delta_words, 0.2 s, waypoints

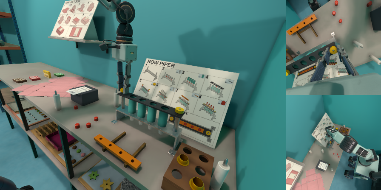R -71 194 533, 0 100 0, -69 0 72, 28. Base. Camera 1165, 3 39 92, 100 -8 0

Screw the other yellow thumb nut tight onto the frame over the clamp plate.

R right 1 up 1 away 1 ccw 25 open 11 B500500500
